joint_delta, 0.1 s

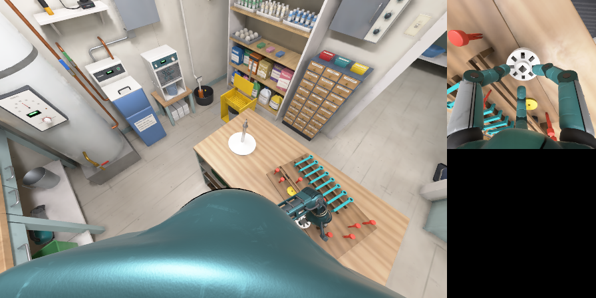R joints 56 14 78 -40 -70 -113, 254 -395 871, -3 -8 -100, 44 90 -9, 46, tips 0 -31 152, 27 15 152, -27 16 153. Torso joints 813. Base. Head 8 58. Camera 98 9 1693, 52 7 -85, 14 -99 0

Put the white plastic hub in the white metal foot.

R505500500514508478501t500500500i500500500m500500500 B500500500
